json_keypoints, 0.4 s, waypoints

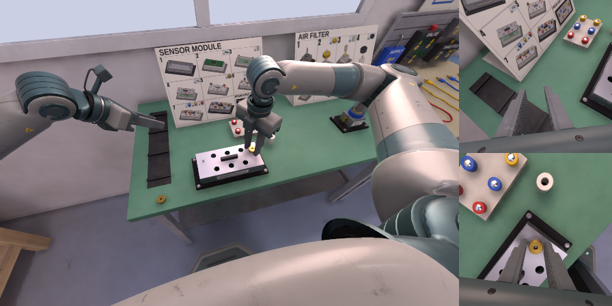R 449 -198 916, 0 0 -100, -88 -47 0, 32. L 590 101 988, 42 -51 -75, -77 -64 0, 34. Camera 126 -21 1371, 57 -17 -80, -28 -96 0
{"right": {"points": [449.3, -197.2, 1035.7, 472.5, -185.4, 915.7, 426.2, -210.1, 915.8]}, "left": {"points": [539.5, 161.7, 1078.4, 569.3, 83.5, 988.3, 610.6, 117.9, 988.1]}}

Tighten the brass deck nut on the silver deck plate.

{"right": {"points": [448.8, -197.7, 1036.1, 452.4, -172.2, 916.0, 445.8, -224.2, 916.2]}, "left": {"points": [539.6, 161.9, 1078.0, 569.4, 83.6, 988.0, 610.7, 118.0, 987.7]}}
